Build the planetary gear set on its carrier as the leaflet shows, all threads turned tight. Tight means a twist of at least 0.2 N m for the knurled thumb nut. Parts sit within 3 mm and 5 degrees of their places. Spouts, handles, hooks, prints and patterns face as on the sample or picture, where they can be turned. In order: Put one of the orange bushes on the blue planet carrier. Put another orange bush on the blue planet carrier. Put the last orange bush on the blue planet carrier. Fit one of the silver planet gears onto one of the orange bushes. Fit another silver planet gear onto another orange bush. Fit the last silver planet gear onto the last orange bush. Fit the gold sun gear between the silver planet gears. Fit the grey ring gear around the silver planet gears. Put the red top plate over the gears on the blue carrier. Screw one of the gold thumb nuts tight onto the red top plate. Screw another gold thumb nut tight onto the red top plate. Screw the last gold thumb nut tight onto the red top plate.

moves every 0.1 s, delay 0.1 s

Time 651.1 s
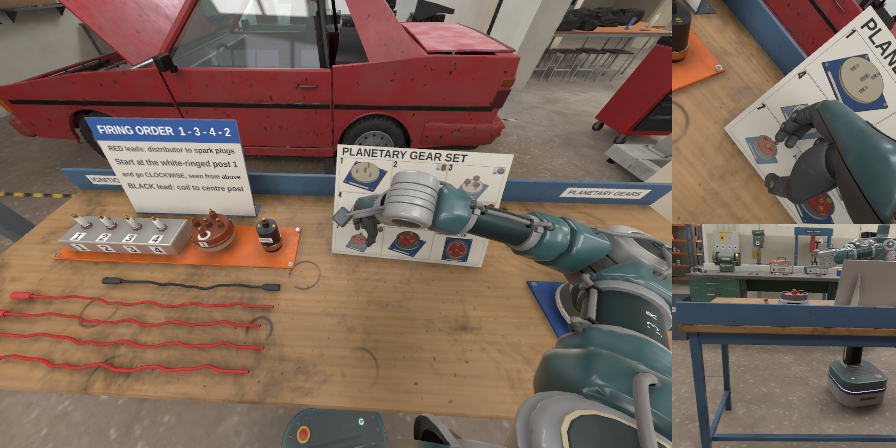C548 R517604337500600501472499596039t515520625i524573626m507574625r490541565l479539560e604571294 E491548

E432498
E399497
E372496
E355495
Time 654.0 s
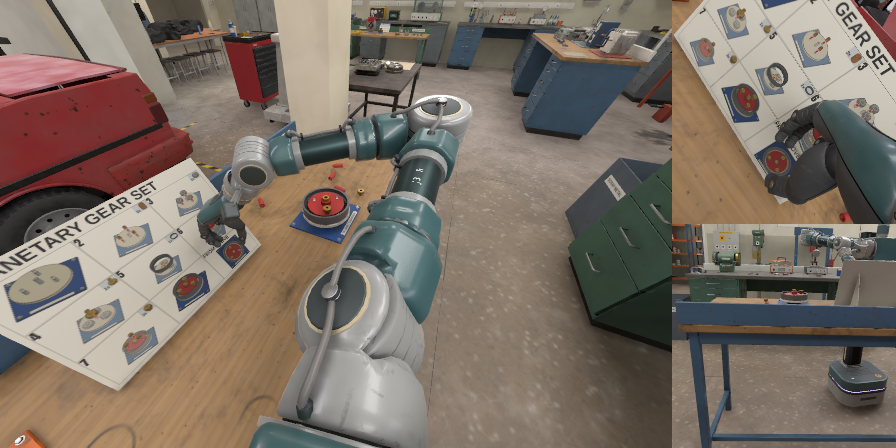C546 R439601337500600500400500499039t515520625i524573626m507574626r490541566l479539560e543541346 E422546

R536503539500512500500
R537503538500511500500
R537504538500510500500
R537505538500509499500
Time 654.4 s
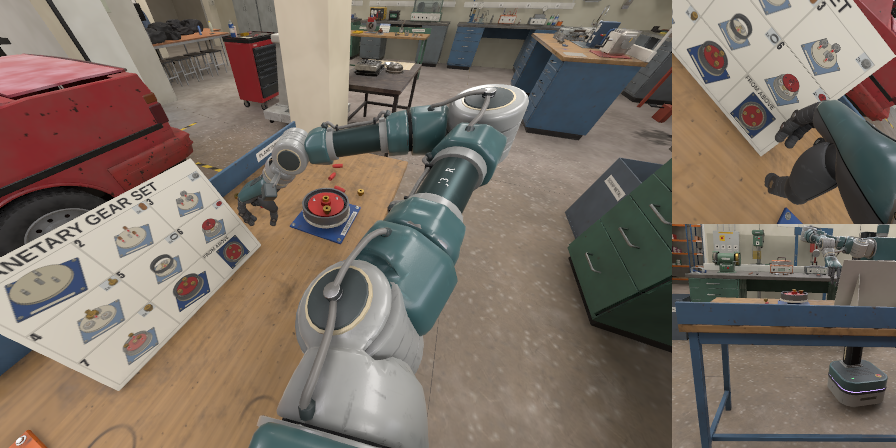C546 R454603355499600500401499516039t515520625i524573626m507574625r490541566l479539560e556535337 E422546

R538506537500509499500
R538506537501509500500
R538506536501509500500
R537505536500508500500
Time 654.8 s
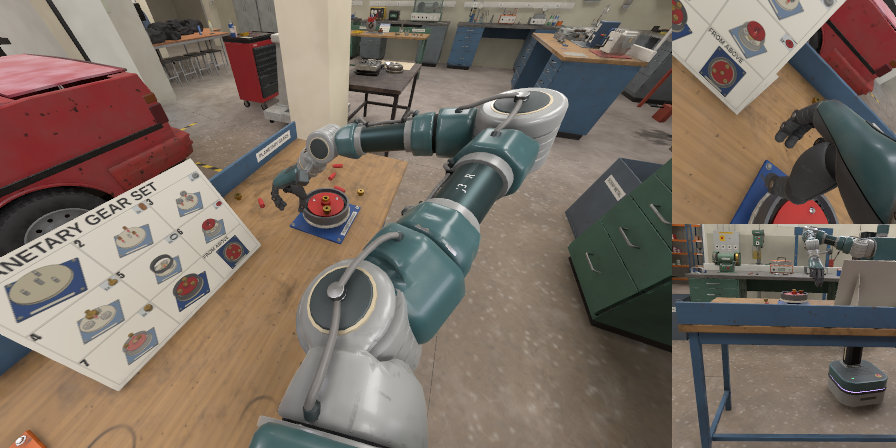C546 R468605369499600500404499527039t515520625i524573626m507574626r490541566l479539560e564534330 E422546

R537505537500508499500
R538506537500509499500
R538506537500509500500
R537505537501509500500
